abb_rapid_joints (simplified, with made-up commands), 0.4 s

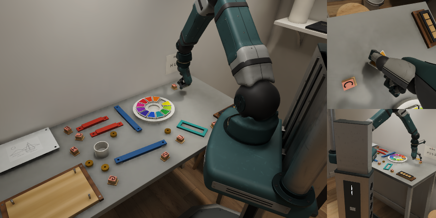R joints 49 44 99 38 136, 423 -405 54, 60 -6 -80, -79 7 -60, 0, tips 77 79 79, 23 42 61, 5 41 64. Torso joints 642. Base. Camera 105 580 672, 29 -75 -60, -92 -38 3
MoveAbsJ [49.5,43.5,98.6,37.5,135.5], v10, fine, tool0;
g_MoveTo 0.0;
Set_thumb [77.4,78.7,78.7];
Set_index [22.7,41.9,60.8];
Set_middle [5.4,40.7,63.6];
Set_torso [641.9];
Set_base [0.0,0.0,0.0];

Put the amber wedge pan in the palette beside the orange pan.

MoveAbsJ [36.9,41.0,104.3,34.7,153.3], v300, fine, tool0;
Set_thumb [70.0,82.5,79.3];
Set_index [22.4,42.1,60.9];
Set_middle [5.4,40.7,63.5];
Set_base [0.2,0.0,0.0];
